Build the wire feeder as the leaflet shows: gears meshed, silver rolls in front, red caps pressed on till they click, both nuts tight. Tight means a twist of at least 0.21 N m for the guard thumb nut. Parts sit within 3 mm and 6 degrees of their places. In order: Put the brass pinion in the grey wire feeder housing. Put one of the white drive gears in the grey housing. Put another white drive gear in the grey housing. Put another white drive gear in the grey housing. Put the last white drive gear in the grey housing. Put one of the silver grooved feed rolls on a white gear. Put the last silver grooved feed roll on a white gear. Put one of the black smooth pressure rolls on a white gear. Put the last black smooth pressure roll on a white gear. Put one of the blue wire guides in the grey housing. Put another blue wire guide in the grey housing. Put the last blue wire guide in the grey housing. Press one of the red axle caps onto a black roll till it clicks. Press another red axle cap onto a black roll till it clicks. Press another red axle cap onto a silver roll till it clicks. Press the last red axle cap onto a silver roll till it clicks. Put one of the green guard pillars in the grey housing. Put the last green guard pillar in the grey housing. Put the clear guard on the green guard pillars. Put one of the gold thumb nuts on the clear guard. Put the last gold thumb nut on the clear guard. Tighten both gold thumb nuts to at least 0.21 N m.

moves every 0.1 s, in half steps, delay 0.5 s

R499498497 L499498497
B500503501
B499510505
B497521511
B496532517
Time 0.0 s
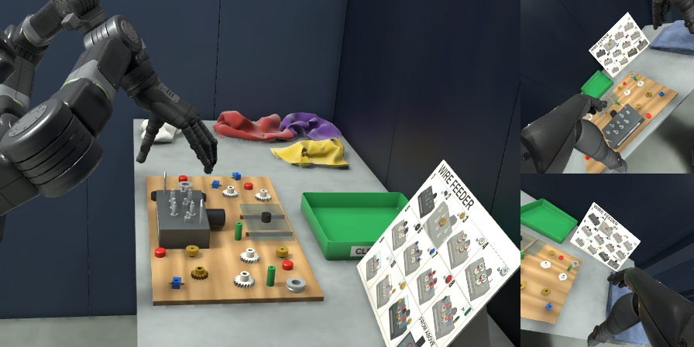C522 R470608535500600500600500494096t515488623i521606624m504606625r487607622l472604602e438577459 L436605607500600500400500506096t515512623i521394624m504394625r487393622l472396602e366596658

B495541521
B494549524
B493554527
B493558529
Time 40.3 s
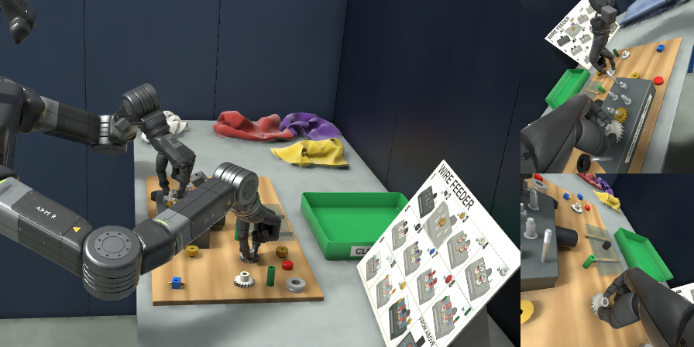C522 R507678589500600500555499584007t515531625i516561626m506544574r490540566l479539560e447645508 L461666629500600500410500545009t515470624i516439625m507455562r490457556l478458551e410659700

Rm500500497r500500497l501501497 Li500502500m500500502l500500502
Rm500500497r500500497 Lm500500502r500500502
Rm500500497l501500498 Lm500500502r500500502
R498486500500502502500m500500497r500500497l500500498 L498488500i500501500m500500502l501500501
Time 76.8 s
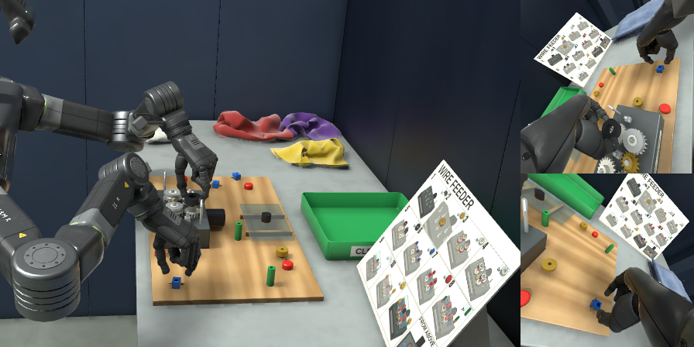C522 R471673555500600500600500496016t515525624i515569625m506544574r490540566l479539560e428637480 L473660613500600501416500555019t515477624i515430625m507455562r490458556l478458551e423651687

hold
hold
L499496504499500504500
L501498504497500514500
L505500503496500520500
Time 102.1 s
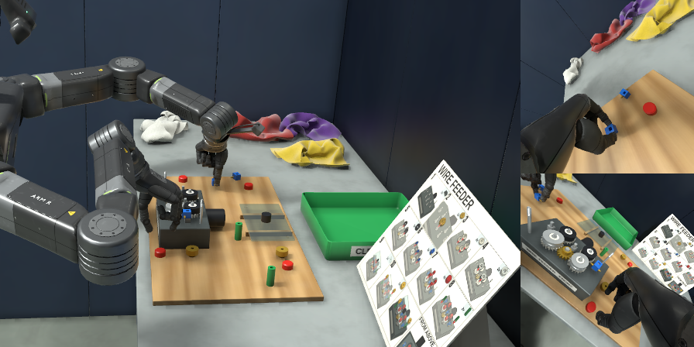C522 R459666586500600500596500529021t515522624i515572626m507544574r490540566l478539560e446635503 L484678682500600500516500401006t515469625i516439626m506455563r490458556l478458551e421619698

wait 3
Rt500499500i500501500
Rt500494501i501508501m499501506
Rt500482502i502516501m498507528
Rt500475501i505527500m497531546
Rt500475499i507525498m499551543
Rt500482497i506516497m500547523
Ri504506498m503531504
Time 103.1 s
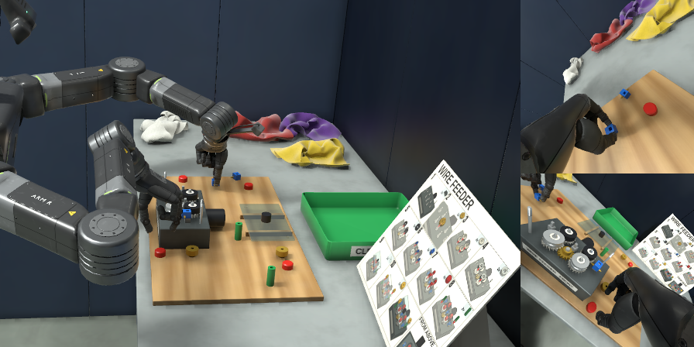C522 R459667587500600500596500529022t515522624i515573626m507544574r490540566l478539560e446635503 L484678683500600500516500401006t515469625i516439626m506455563r490458556l478458551e421619698

Rm502517499
hold
hold
L498498500500502500500e500492498
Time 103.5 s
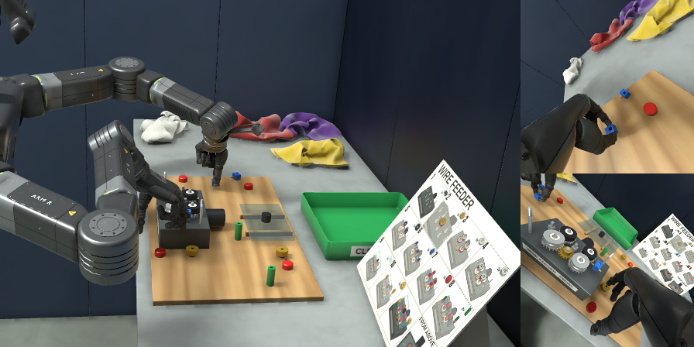C522 R459667587500600500596500529082t515495625i521602625m504582625r490540566l478539560e446635503 L484678683500600500516500401006t515469625i516439626m506455563r490458556l478458551e421619698

L498498500500504500500e500490498
L500502498e501488496
L500506500e503492495
L498508500
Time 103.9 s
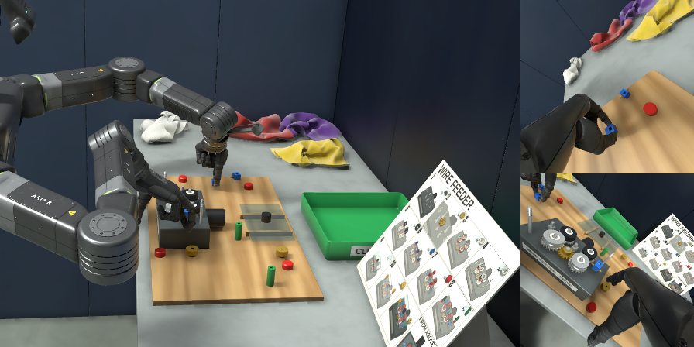C522 R459667587500600500596500529096t515488623i523602626m506605625r490540566l478539560e446635503 L484678683500600500516500401006t515469625i516439626m506455563r490458556l478458551e421619698

L498506500
hold
L498500500
hold
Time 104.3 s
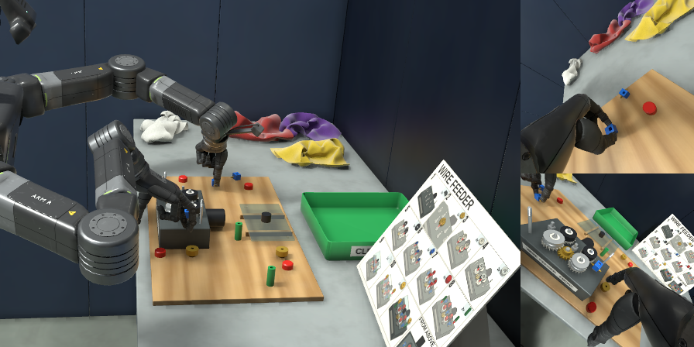C522 R459667587500600500596500529096t515488623i523602626m506606625r490540566l478539560e446635503 L484678682500600500514500401006t515469625i516439626m506455563r490458556l478458551e421616698

hold
hold
L498480500e499478496
L497458495e497460493
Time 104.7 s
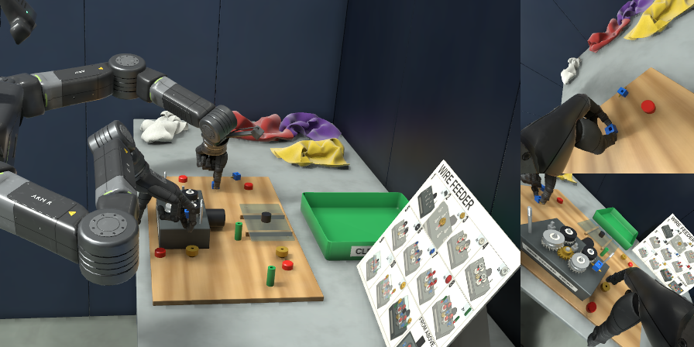C522 R459667587500600500596500529096t515488623i523602626m506606625r490540566l478539560e446635503 L484680683500600500514500401006t515469625i516439626m506455563r490458556l478458551e421617698

L494436482e499442485
L489430467e501434476
L485428448e501430467
L479432428e505430456
L474444413e506432442
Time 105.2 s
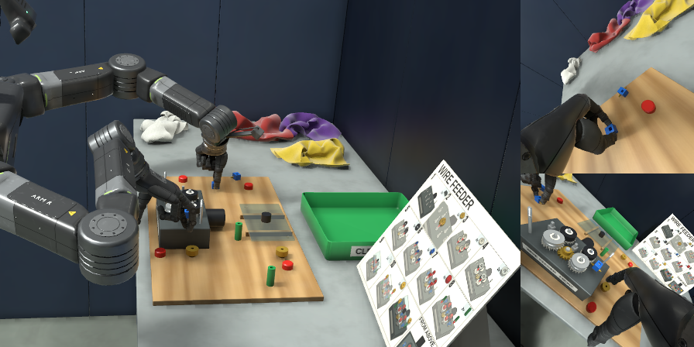C522 R459667587500600500596500529096t515488623i523602626m506606625r490540566l478539560e446634503 L484678683500600500514500401006t515469625i516439626m506455563r490458556l478458551e421613697

R498498500e500496498 L473456408e509442437
L471468404e510452433
L472472402e509458430
L470484402e512476435
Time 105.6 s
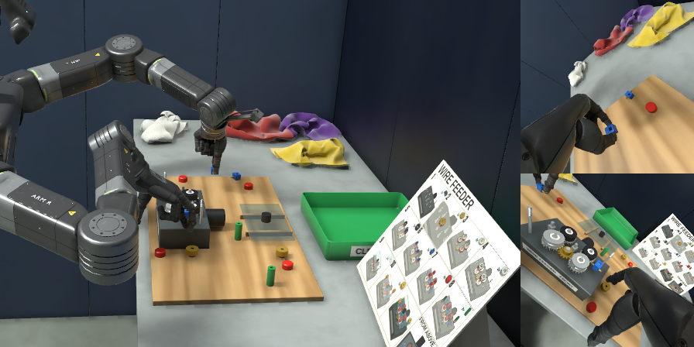C522 R459667587500600500596500529096t515488623i523602626m506606625r490540566l478539560e446634503 L482664675500600500514500401006t515469625i516439626m506455563r490458556l478458551e421599691

L472488402498498500500e516490436
L470494400e518498434
L470502402e519504430
L474508413e512500435
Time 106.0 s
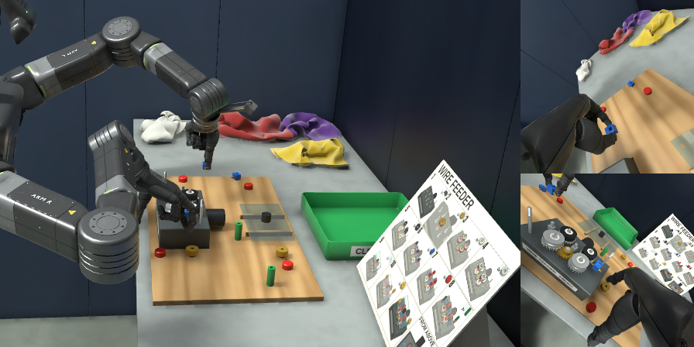C522 R459666587500600500596500529096t515488623i523602626m506606625r490540566l478539560e446634503 L477656655500600500514500401006t515469625i516439626m506455563r490458556l478458551e423588678

L478516432e510504443
L486520458e510510463
L492526478e510516480
L495518493e506510491
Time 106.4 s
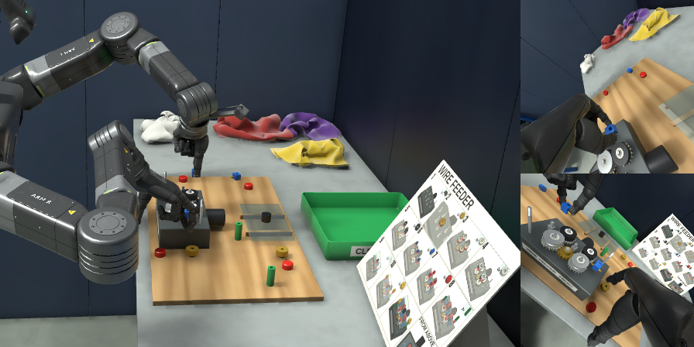C522 R459667587500600500596500529096t515488623i523602626m506606625r490540566l478539560e446634503 L472654635501600500515500401006t515469625i516439626m506455563r490458556l478458551e426586665

hold
L498496502500500500500
hold
L498498502
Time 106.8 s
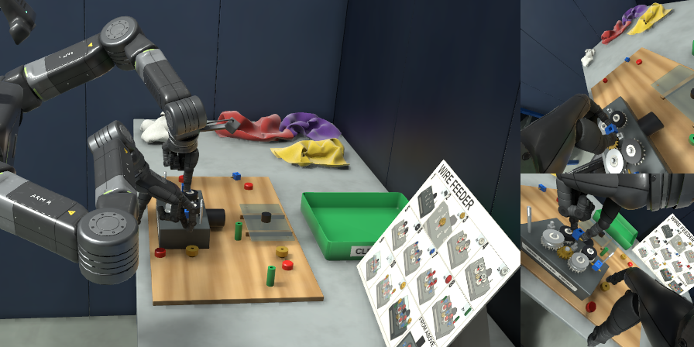C522 R459666586500600500596500529096t515488623i523602626m506606625r490540566l478539560e446634503 L468658622500600500515500401006t515469625i516439626m506455563r490458556l478458551e428588656

hold
hold
L497500503
hold
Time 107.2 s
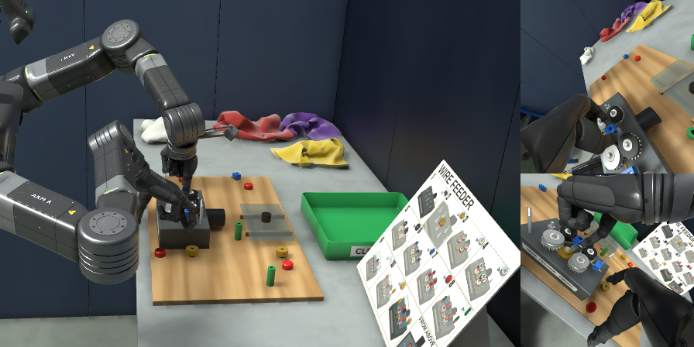C522 R459667587500600500596500529096t515488623i523602626m506606625r490540566l478539560e446634503 L468660621500600500515500401006t515469625i516439626m506455563r490458556l478458551e428588656

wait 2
L499498504
hold
L499500504500502500500
L497504503
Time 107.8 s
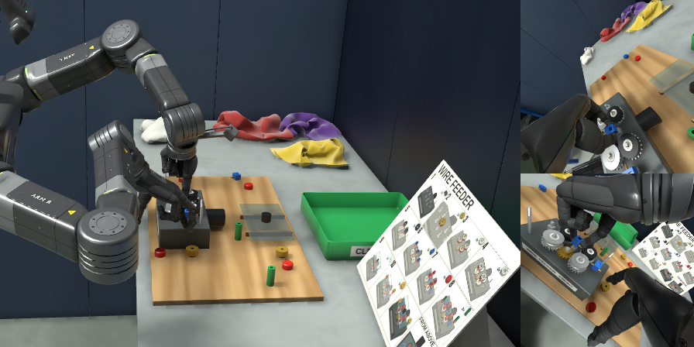C522 R459667587500600500596500529096t515488623i523602626m506606625r490540566l478539560e446634503 L468660621500600500515500401006t515469625i516439626m506455563r490458556l478458551e429588656

L497506503
L498508502
L498508502
L500510502
L500510502
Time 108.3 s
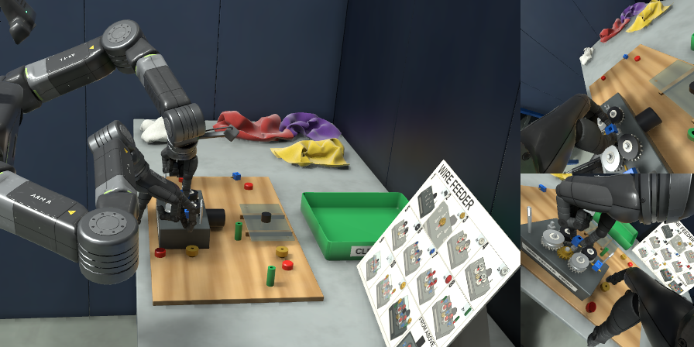C522 R459667587500600500596500529096t515488623i523602626m506606625r490540566l478539560e446634503 L468661622500600500514500401006t515469625i516439626m506455563r490458556l478458551e429588656

L500510502
L500508502
L500498502
hold
